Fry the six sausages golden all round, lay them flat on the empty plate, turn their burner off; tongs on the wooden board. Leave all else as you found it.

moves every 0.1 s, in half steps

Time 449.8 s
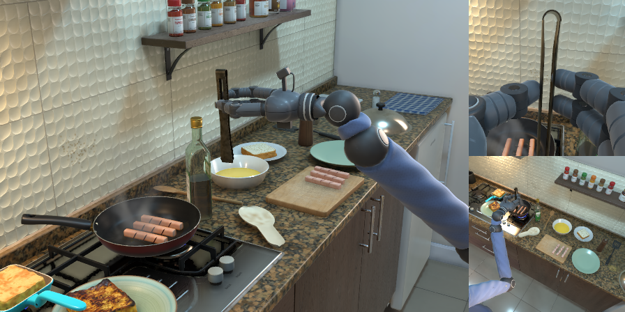C521 R492588557409505541541500591010t500483674i515514676m485516677e643674544

hold
hold
hold
hold
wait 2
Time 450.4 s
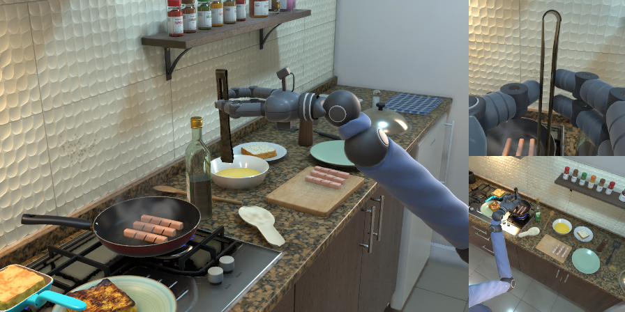C521 R492588557409505541541500591010t500483674i515514676m485516677e643674544

hold
hold
hold
hold
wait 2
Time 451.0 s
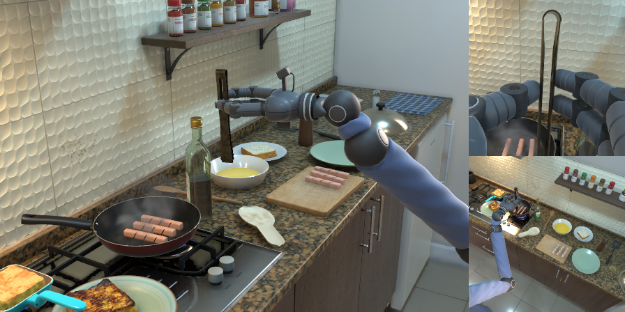C521 R492588557409505541541500591010t500483674i515514676m485516677e643674544

hold
hold
hold
hold
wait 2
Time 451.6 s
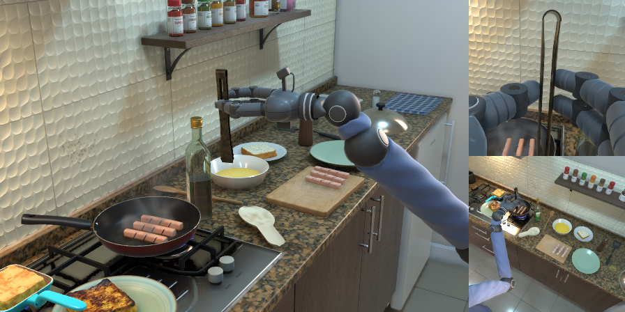C521 R492588557409505541541500591010t500483674i515514676m485516677e643674544

hold
hold
hold
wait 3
Ri500484493
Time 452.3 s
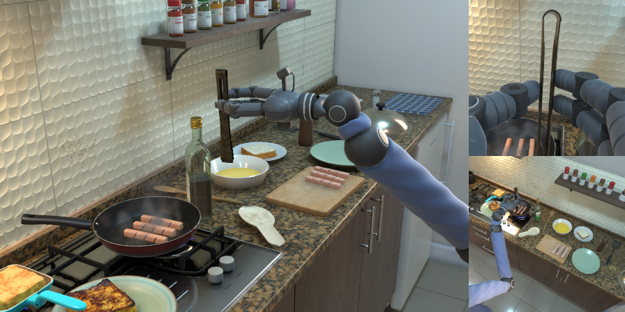C521 R492588557409505541541500591010t500483674i515514676m485516677e643674544

hold
hold
hold
hold
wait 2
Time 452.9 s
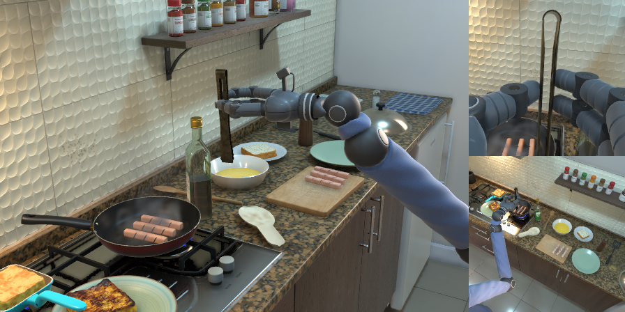C521 R492588557409505541541500591010t500483674i515514676m485516677e643674544

hold
hold
hold
hold
hold
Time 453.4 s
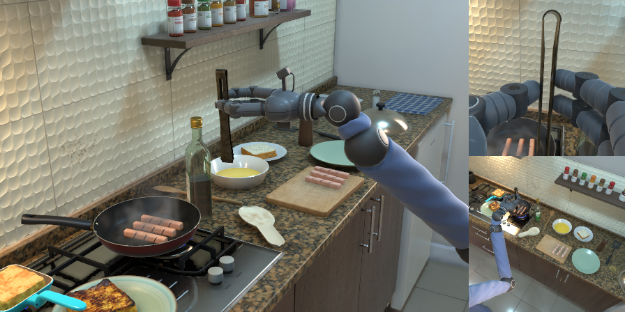C521 R492588557409505541541500591010t500483674i515514676m485516677e643674544

hold
hold
hold
hold
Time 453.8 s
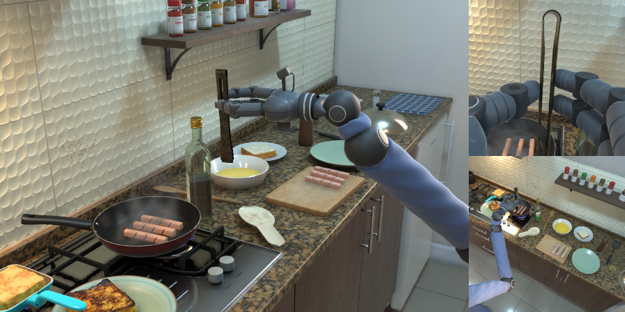C521 R492588557409505541541500591010t500483674i515514676m485516677e643674544

hold
hold
hold
hold
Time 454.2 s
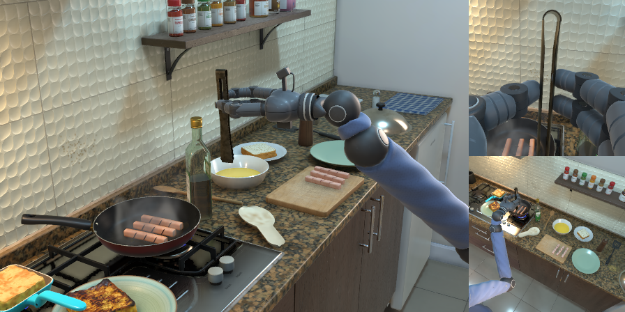C521 R492588557409505541541500591010t500483674i515514676m485516677e643674544

hold
hold
hold
hold
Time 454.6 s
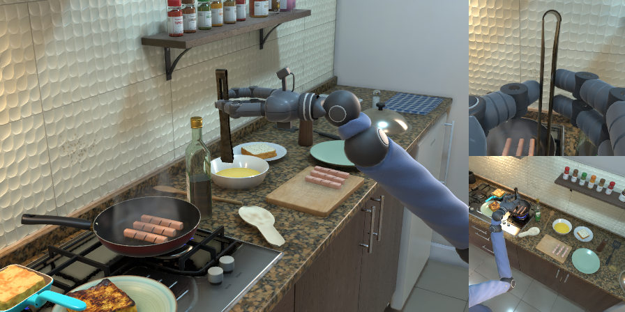C521 R492588557409505541541500591010t500483674i515514676m485516677e643674544

hold
hold
hold
hold
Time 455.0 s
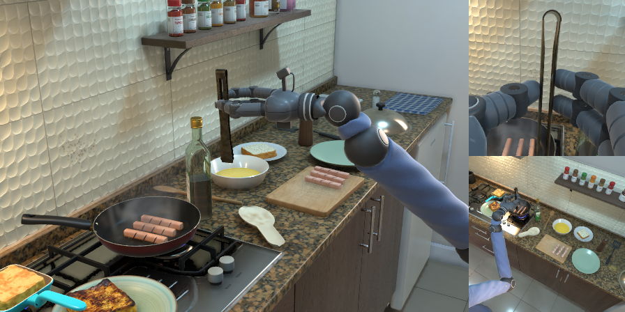C521 R492588557409505541541500591010t500483674i515514676m485516677e643674544

hold
hold
hold
hold
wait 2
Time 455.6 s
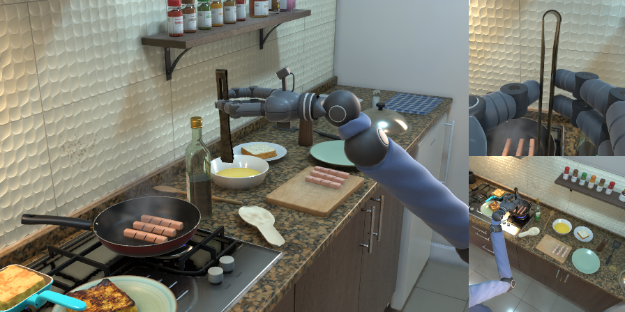C521 R492588557409505541541500591010t500483674i515514676m485516677e643674544

hold
hold
hold
hold
hold
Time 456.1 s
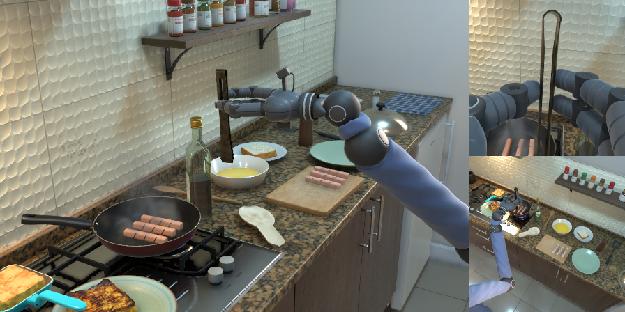C521 R492588557409505541541500591010t500483674i515514676m485516677e643674544

hold
hold
hold
hold
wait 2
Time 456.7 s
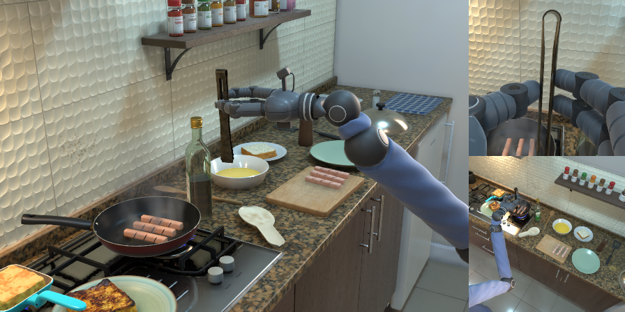C521 R492588557409505541541500591010t500483674i515514676m485516677e643674544

hold
hold
hold
R491506495
R475518490
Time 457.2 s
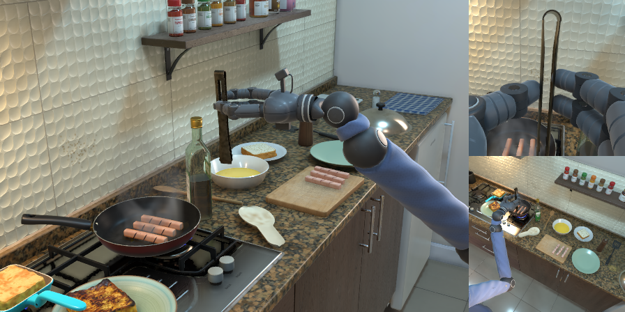C521 R490590557409505541541500591010t500483674i515514676m485516677e643674544

R454534485501502504500e490502484
R436546481e485502480
R426556480501500504500e480502473
R422558479503500506500e478502471
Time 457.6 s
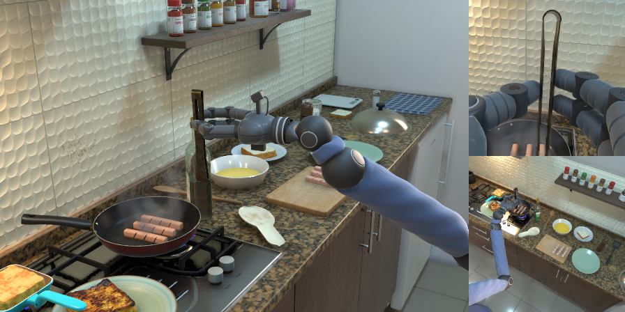C521 R478599554409502541541500591010t500483674i515514676m485516677e639674539

R424558477503500506500e474500470
R424560477503500505500e470496470
R422560477501500504500e466492469
R422558479501502506500e462488470
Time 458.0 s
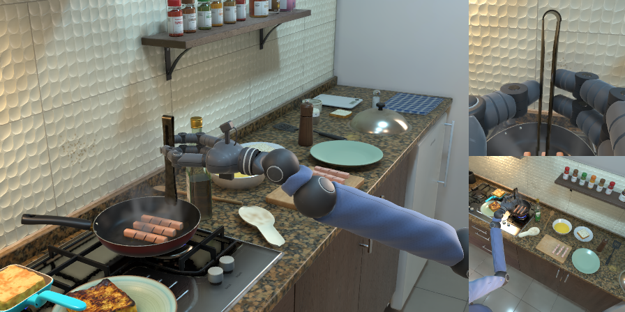C521 R459614550409497542542500591010t500483674i515514676m485516677e633673532

R426558482
R431558484503500505500
R450546493
R469540502
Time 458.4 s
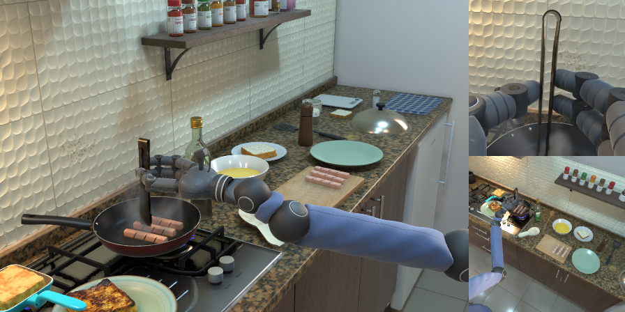C521 R446625548410494543543500590010t500483674i515514676m485516677e626671526

R486530502
R496524499
R502514498e501498504
R502508498
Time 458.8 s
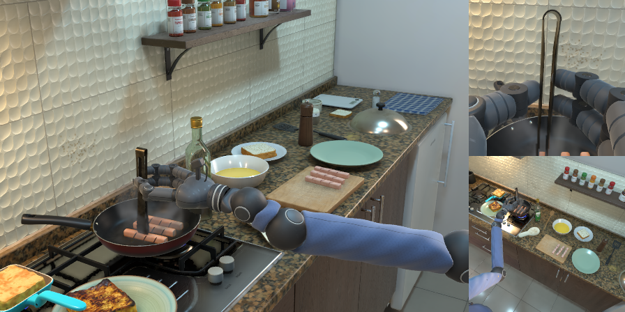C521 R444631549410494542542500591010t500483674i515514676m485516677e626671525

R501502496
hold
R497500490
R496500485
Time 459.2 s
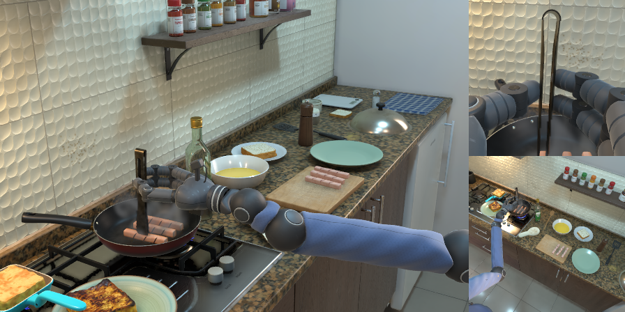C521 R443631548410494542542500591010t500483674i515514676m485516677e626671525

R494500483
R494502483
R495504481
R496498483
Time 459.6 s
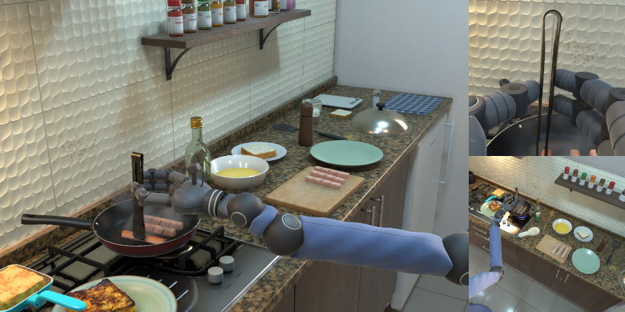C521 R442633545410494542542500591010t500483674i515514676m485515677e624671522

R498484486
R501470490
R514466502e500496514
R530472516e515502526
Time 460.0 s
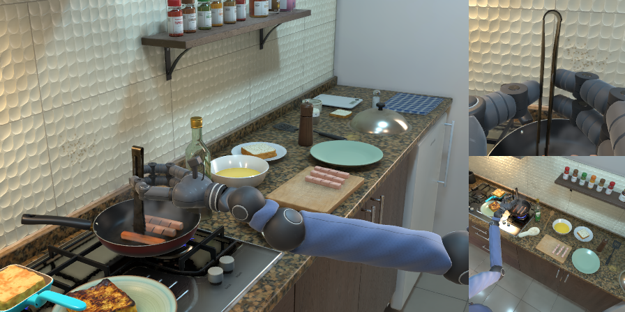C521 R443628544410494542543500591010t500483674i515514676m485515677e624671523

R545482528e530512528
R548490529e537514527
R532496517
hold
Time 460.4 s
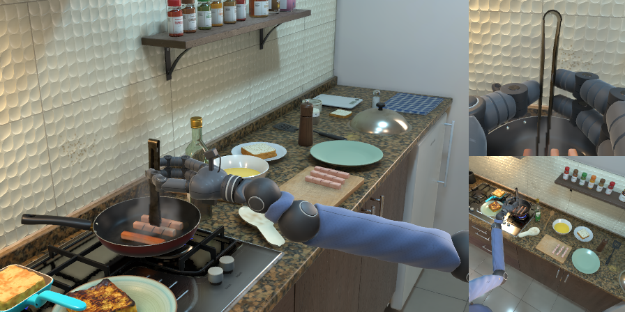C521 R451626550410495542542500591010t500483674i515514676m485515677e631673528

R501498496
hold
hold
hold
